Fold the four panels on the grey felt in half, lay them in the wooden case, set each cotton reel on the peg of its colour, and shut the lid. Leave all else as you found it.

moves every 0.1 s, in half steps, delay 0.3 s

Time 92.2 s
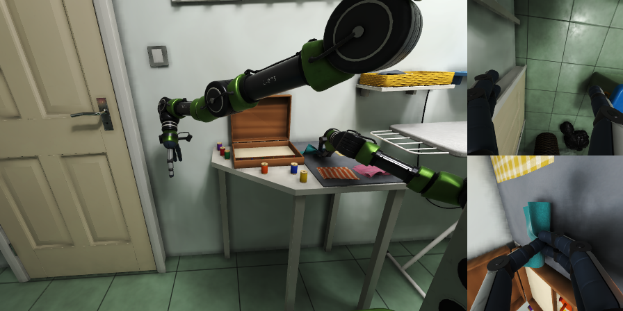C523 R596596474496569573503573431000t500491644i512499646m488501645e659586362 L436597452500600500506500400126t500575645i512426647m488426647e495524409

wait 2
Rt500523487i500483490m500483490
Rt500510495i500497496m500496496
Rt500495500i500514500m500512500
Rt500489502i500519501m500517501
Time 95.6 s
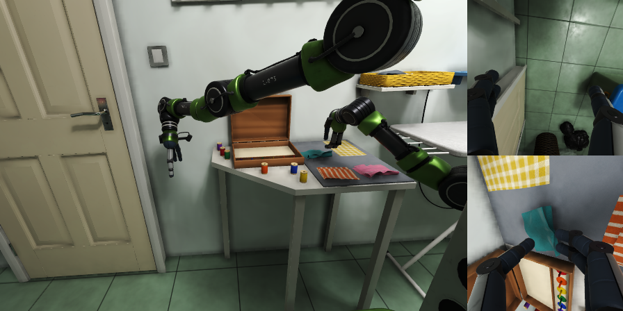C523 R600582469497588548504548412030t500476646i512523646m488523647e652583371 L436597452500600500506500400126t500575645i512426647m488426647e495524409

R539478538482502499500
R535482535486502500500
R528486528490502501500
R523490522492500499500
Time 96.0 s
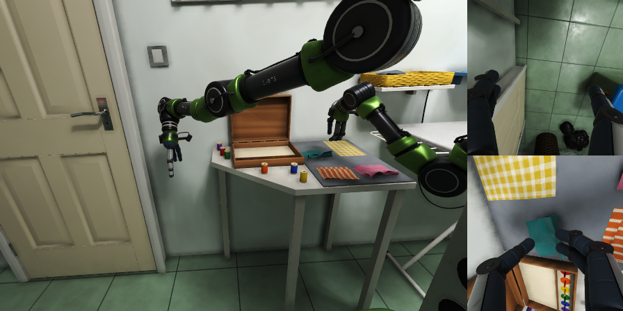C523 R606577475498594534503534406030t500476646i512523646m488523647e648580382 L436597452500600500506500400126t500575645i512426647m488426647e495524409

hold
R507496505
hold
hold
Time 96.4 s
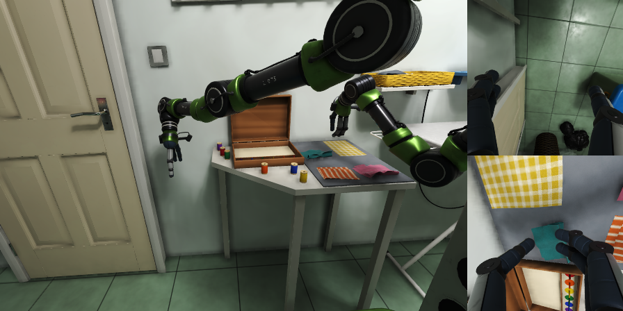C523 R611575481498597525503525403030t500476646i512523646m488523647e647577389 L436597452500600500506500400126t500575645i512426647m488426647e495524409

hold
R511500506498500500500
R520504513496500501500
R534508527490502501500
R545514537486502500500
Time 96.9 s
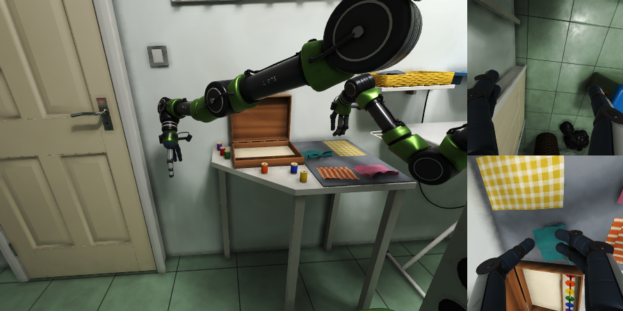C523 R612574481499597524503524403030t500476646i512523646m488523647e647576390 L436597452500600500506500400126t500575645i512426647m488426647e495524409

R552522544484502500500
R556528549484500500500
R556534549484500500500
R555536551486500500500
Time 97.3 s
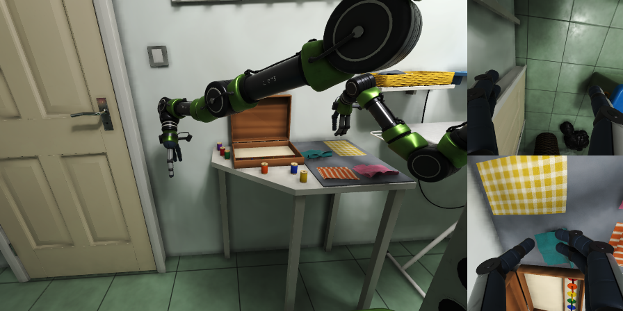C523 R616576485499598520502520402030t500476646i512523646m488523647e648575393 L436597452500600500506500400126t500575645i512426647m488426647e495524409

R554540548486500500500
R551544550486500500500
R548550547488500500500
R542554543488500498500
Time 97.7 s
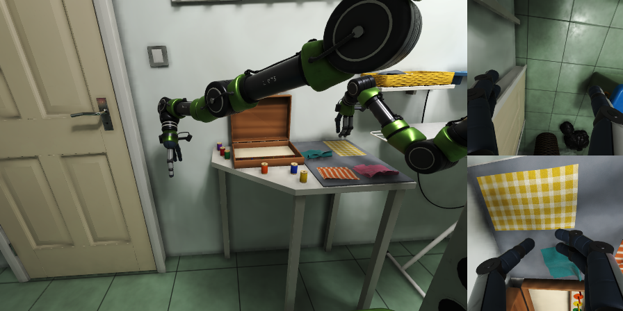C523 R625581493499599510502510401030t500476646i512523646m488523647e651572400 L436597452500600500506500400126t500575645i512426647m488426647e495524409

R534560533492500499500
R523562522
R513556510
R508544503500500500500
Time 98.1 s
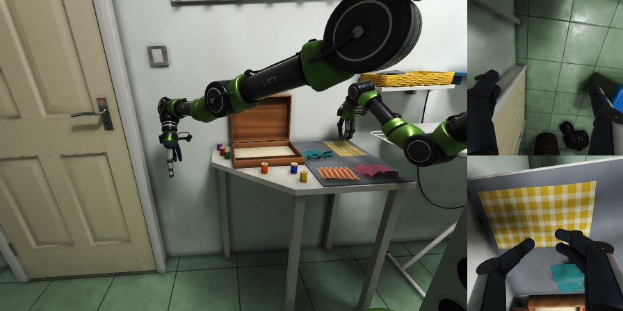C523 R632589501500600503502503400030t500476646i512523646m488523647e654569405 L436597452500600500506500400126t500575645i512426647m488426647e495524409

R502526498
R502512498
hold
hold
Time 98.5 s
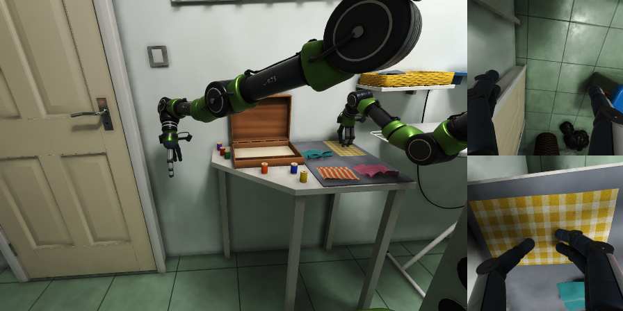C523 R635597504500600500502500400030t500476646i512523646m488523647e655569406 L436597452500600500506500400126t500575645i512426647m488426647e495524409

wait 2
R502502498
R502504498
R502508498
R502508498
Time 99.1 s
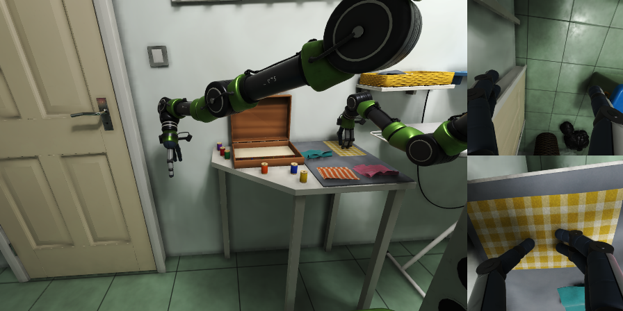C523 R635600504500600500502500400030t500476646i512523646m488523647e655569405 L436597452500600500506500400126t500575645i512426647m488426647e495524409

hold
hold
R502506498
hold
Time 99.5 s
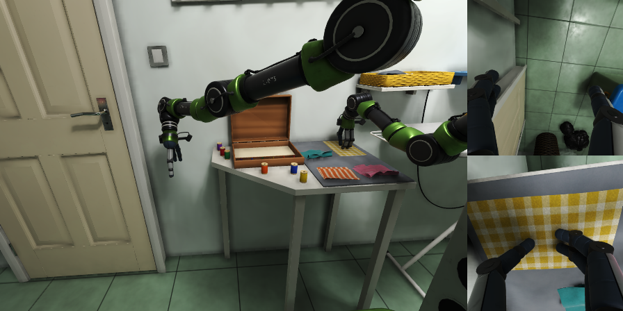C523 R635600504500600500502500400030t500476646i512523646m488523647e655570405 L436597452500600500506500400126t500575645i512426647m488426647e495524409

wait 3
Rt500505500i500495500m500495500
hold
Rt500505500
Rt500505500i500495500m500495500
Rt500505500i500495500m500495500
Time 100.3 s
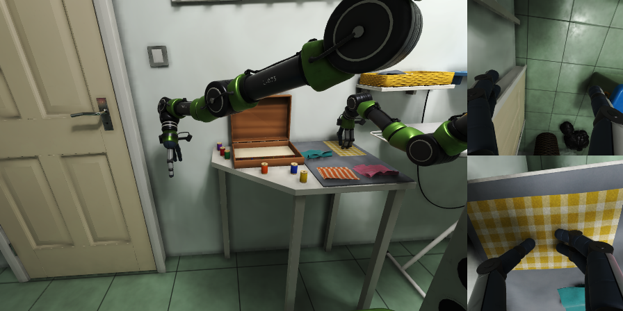C523 R635600504500600500502500400027t500478646i512521646m488523647e655569405 L436597452500600500506500400126t500575645i512426647m488426647e495524409

Rt500505500i500495500m500495500
Rt500506500i500495500m500495500
Rt500506500i500495500m500495500
Rt500506500i500495500m500495500
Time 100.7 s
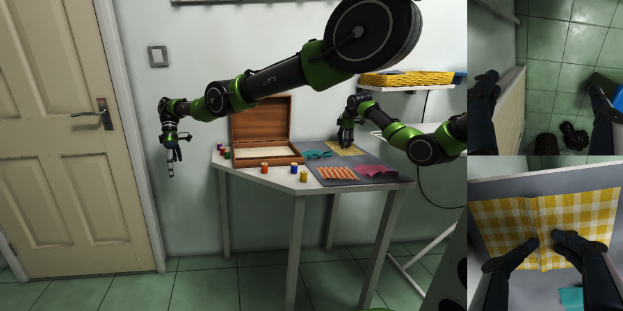C523 R635600504500600501502501400017t500482646i512516647m488518647e655569405 L436597452500600500506500400126t500575645i512426647m488426647e495524409

Rt500501500i500495500m500495500
Ri500495500m500495500
R501506494i500495500m500495500
Ri500495500m500494500
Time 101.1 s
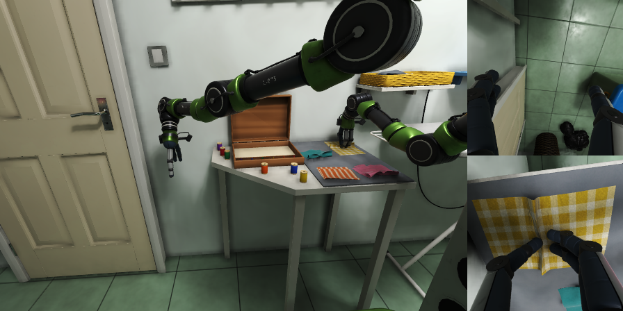C523 R635600504500600501502501400007t500487646i512511647m488513647e655569405 L436597452500600500506500400126t500575645i512426647m488426647e495524409

Ri500494500m500494500
Ri500494500m500494500
Rm500494500
R502506498t500507498i500495498m500495498
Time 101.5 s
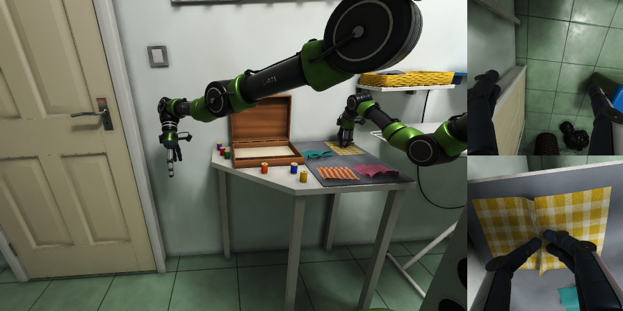C523 R635600504500600501502501400004t500486646i512506647m488508647e655570405 L436597452500600500506500400126t500575645i512426647m488426647e495524409

Rt500519491i500487493m500487493
Rt500528484i500479487m500481488
Rt500528482i500478486m500479487
Rt500527484
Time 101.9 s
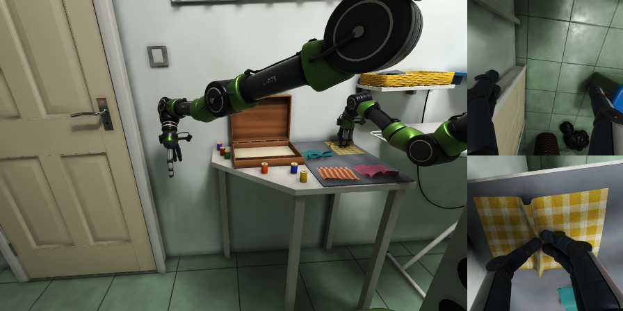C523 R635600504500600501502501400000t500488645i512502647m488501646e655570405 L436597452500600500506500400126t500575645i512426647m488426647e495524409

R503504496i500479487
Rm500480488
R502506498
hold
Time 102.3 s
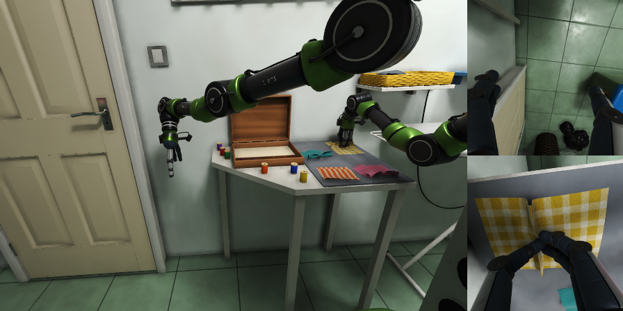C523 R635601504500600501502501400000t500491644i512500646m488501646e655570405 L436597452500600500506500400126t500575645i512426647m488426647e495524409

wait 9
R502496498
R503492496
R503480496
R501468496
R501456496
R499450496
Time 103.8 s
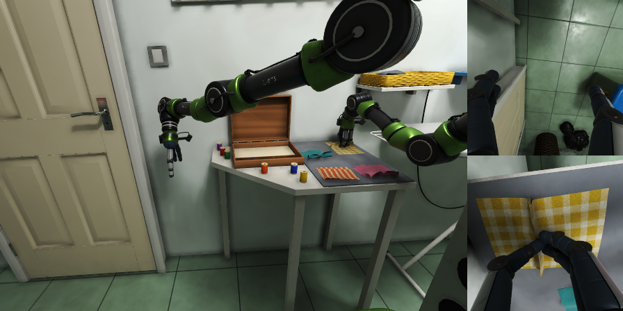C523 R635600504500600500502500400000t500491644i512500646m488501646e655569405 L436597452500600500506500400126t500575645i512426647m488426647e495524409

R498448498
R498448500498500500500
R498448500
R496448497500500500500
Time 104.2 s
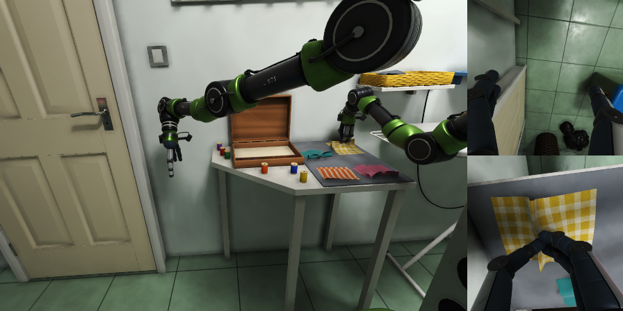C523 R635594503500600500502500400000t500491644i512500646m488501646e655569406 L436597452500600500506500400126t500575645i512426647m488426647e495524409

R496448497502500500500
R494448497
R494450499504500501500
R492448499504498501500
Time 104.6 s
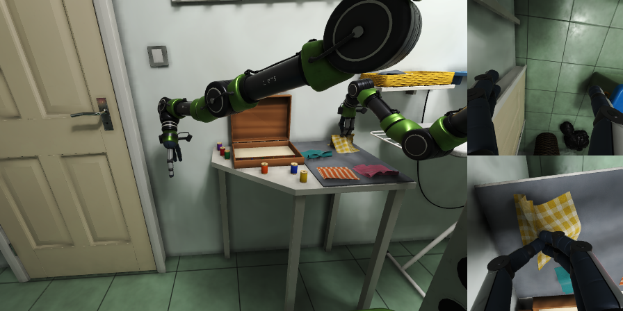C523 R634587504500600500502500400000t500491644i512500646m488501646e654566409 L436597452500600500506500400126t500575645i512426647m488426647e495524409

R492452499506498501500
R492456499506498501500
R494464499
R496472499
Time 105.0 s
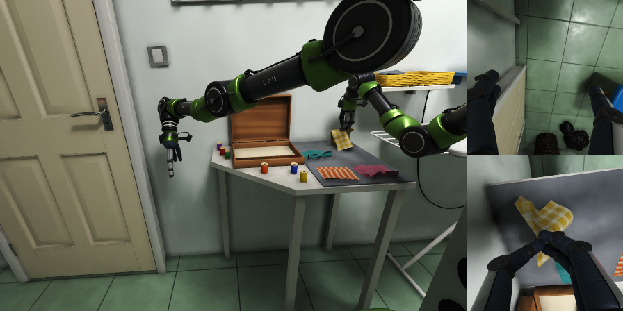C523 R633577504500600502503502400000t500491644i512500646m488501646e653564411 L436597452500600500506500400126t500575645i512426647m488426647e495524409

R498484500502500500500
hold
hold
R501498496
